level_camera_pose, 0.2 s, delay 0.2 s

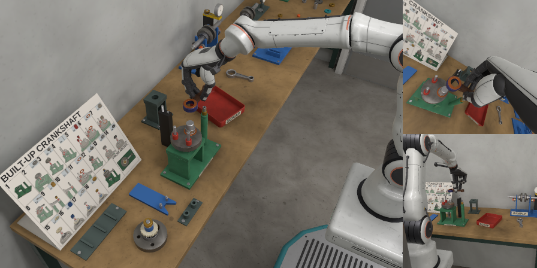R -7 823 965, 0 100 0, -81 -1 58, 13, tips 21 48 177, 34 82 179, 9 82 177, -15 61 79, -31 59 72. Base. Camera 1111, 0 73 69, 100 0 0
R498706491500600500419499558013t500500500i500500500m500500500r500500500l500500500 B500500500

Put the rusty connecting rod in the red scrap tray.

R502707501500600500436500577000t505536486i496480493m499485492r500501500l501500500
